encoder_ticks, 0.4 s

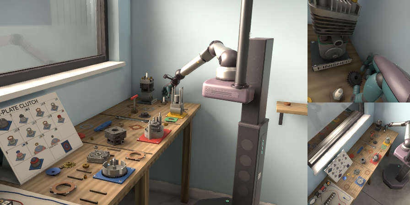R joints 54 84 43 62 103 -16 -132, 679 -315 38, 13 21 -97, 85 -53 0, 24, tips 16 20 106, 16 74 108, 6 43 74, -10 40 66, -22 39 59. Torso joints 814. Base. Camera -559 1616 618, 55 -79 -26, -82 -57 1
2662,3007,2540,2748,3220,1870,544,24,16,20,106,16,74,108,6,43,74,-10,40,66,-22,39,59,814,0,0,2048

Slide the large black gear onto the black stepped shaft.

2658,3005,2535,2751,3216,1872,554,25,16,20,106,17,74,107,7,43,75,-10,40,66,-21,39,59,813,0,0,2048
